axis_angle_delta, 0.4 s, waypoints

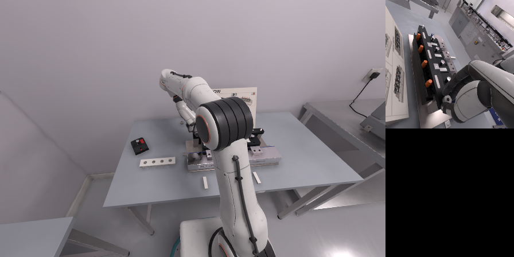R 556 76 956, 1 -1 -100, -69 -73 0, 15, tips 21 48 176, 34 83 177, 8 84 178, -14 61 80, -31 59 72. Base. Head -6 42. Camera 26 149 1457, 74 -8 -67, -10 -99 0

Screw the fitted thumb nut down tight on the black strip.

position: 0.0 -0.2 0.0; rotation: 0.01 0.00 -1.00 45.1; gripper: 0.1; thumb: 0.2 3.0 -1.1; index: -0.3 -1.2 -0.5; middle: 0.0 -1.3 -0.6; ring: 0.0 0.0 0.0; little: 0.1 0.0 0.0
base: 0.0 0.0 0.0
